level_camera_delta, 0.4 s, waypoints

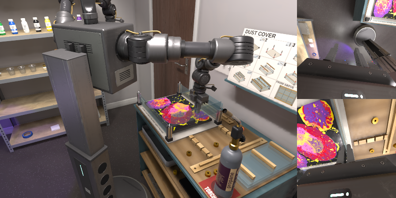R 261 591 921, 0 100 0, 41 0 -91, 4. L -266 284 1399, 0 100 0, 30 0 -95, 50. Base. Camera 1588, -2 48 88, 100 3 0

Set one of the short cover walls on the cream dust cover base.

R500530500500500500496 L500500501500500499500 B500500500
